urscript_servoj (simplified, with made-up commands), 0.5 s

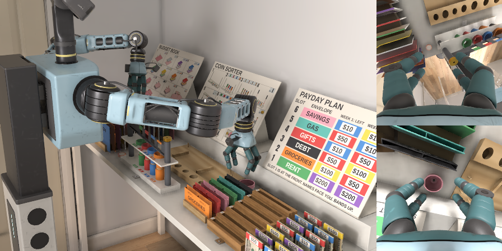R joints 80 39 -89 74 -95 83 107, 558 -237 98, -2 0 -100, -32 95 1, 55, tips 19 -36 131, 19 36 131, -19 36 131, -19 -35 131. L joints 104 69 -96 109 -67 95 -62, 406 260 249, -18 -21 -96, -23 -94 25, 59, tips 19 38 131, 19 -38 131, -19 -38 131, -19 37 131. Torso joints 712. Base. Camera -395 -1441 788, 49 80 -34, 85 -52 0
right: servoj([1.3984, 0.6856, -1.5587, 1.2947, -1.6629, 1.4543, 1.8607])
right: rq_move(129)
right: set_thumb([0.019, -0.036, 0.131])
right: set_index([0.019, 0.036, 0.131])
right: set_middle([-0.019, 0.036, 0.131])
right: set_ring([-0.019, -0.035, 0.131])
left: servoj([1.8196, 1.1992, -1.6674, 1.9016, -1.1614, 1.6602, -1.0906])
left: rq_move(120)
left: set_thumb([0.019, 0.038, 0.131])
left: set_index([0.019, -0.038, 0.131])
left: set_middle([-0.019, -0.038, 0.131])
left: set_ring([-0.019, 0.037, 0.131])
set_torso([0.712])
set_base([0.000, 0.000, 0.0000])

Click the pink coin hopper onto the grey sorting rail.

right: servoj([1.3460, 0.6312, -1.5722, 1.1552, -1.6896, 1.3803, 1.8459])
right: rq_move(128)
right: set_ring([-0.019, -0.036, 0.131])
left: servoj([1.8543, 1.1364, -1.7475, 1.6437, -1.0413, 1.7153, -0.3489])
left: rq_move(119)
left: set_index([0.019, -0.037, 0.131])
set_base([0.000, 0.000, 0.0002])
